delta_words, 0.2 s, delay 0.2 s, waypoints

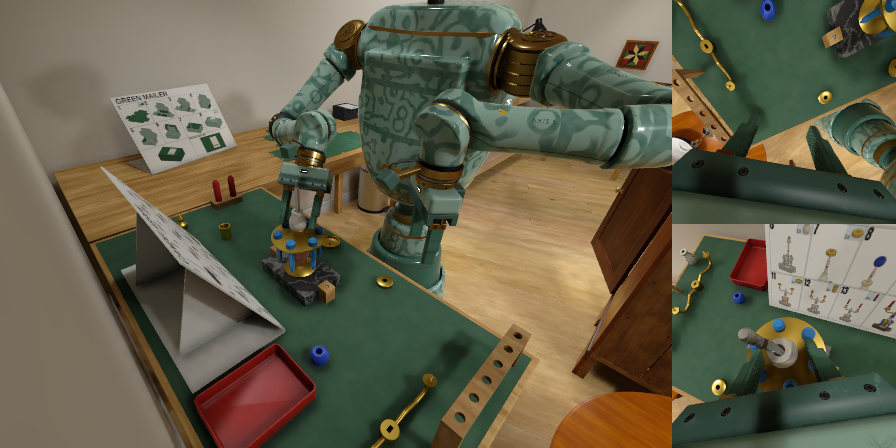R -74 385 602, -17 82 -55, -96 0 28, 58. L 160 333 458, -1 100 0, -6 0 100, 66. Base. Camera 546, 1 54 84, 100 -3 0

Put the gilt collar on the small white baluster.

R up 30 away 20 tipaway 0 close 4 L left 1 down 1 tipaway 0 B500500500
